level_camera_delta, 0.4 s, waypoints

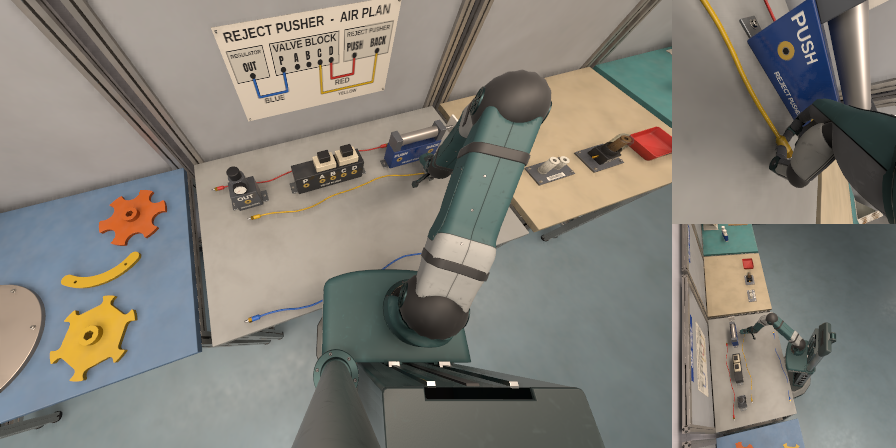R 368 763 595, 41 91 7, -17 0 99, 2, tips 19 34 106, 18 58 107, 6 44 63. Base. Head 0 64. Camera 1628, 0 90 44, 100 0 0

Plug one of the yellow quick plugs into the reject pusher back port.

R504480496495490492498t501506497i501494497m500501498 B500500501
